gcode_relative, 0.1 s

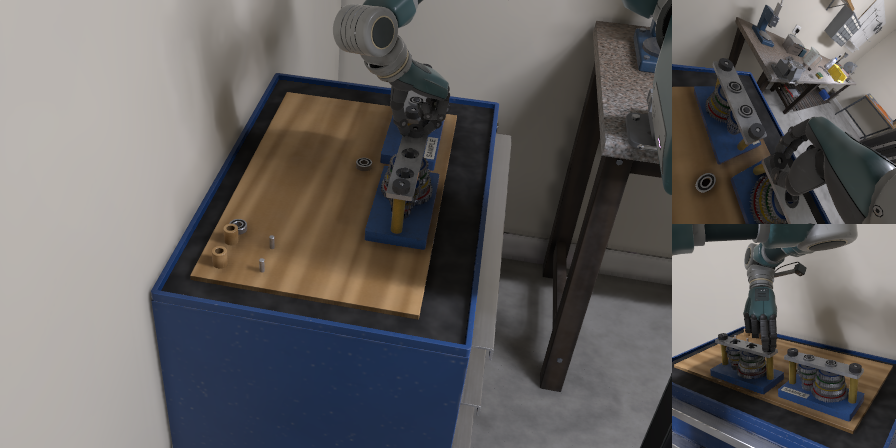R 422 -201 126, -2 -2 -100, -82 -58 3, 22, tips 15 28 124, 24 65 126, 6 65 126, -10 40 66, -22 39 59. Base. Camera 334 950 831, 14 -77 -62, -98 -21 3

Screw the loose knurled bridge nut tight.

G91 G1 X-0.5 Y0.2 Z0.1 A-0.2 B-0.3 C-3.5 S6.0
M100 (thumb) 0.0 -1.7 0.1
M100 (index) 0.1 2.6 0.2
M100 (middle) 0.0 2.6 0.1
